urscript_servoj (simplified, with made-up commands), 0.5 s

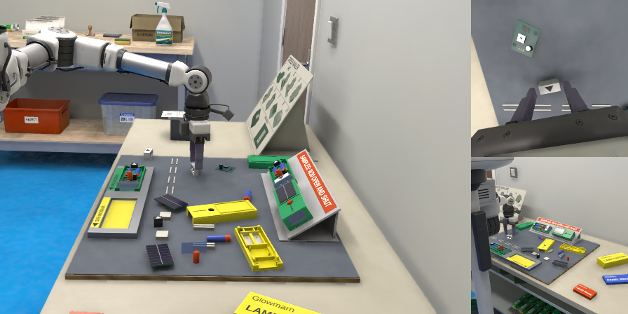R joints -86 95 100 97 86 79 -23, 654 334 869, 1 0 -100, 24 -97 0, 51. Torso joints 648. Base. Camera 671 -965 1346, 6 94 -33, 100 -5 5
servoj([-1.5076, 1.6591, 1.7428, 1.6843, 1.5033, 1.3849, -0.4033])
rq_move(138)
set_torso([0.648])
set_base([0.000, 0.000, 0.0000])

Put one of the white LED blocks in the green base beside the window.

servoj([-1.5006, 1.6525, 1.7517, 1.6751, 1.5059, 1.3854, -0.3926])
rq_move(172)
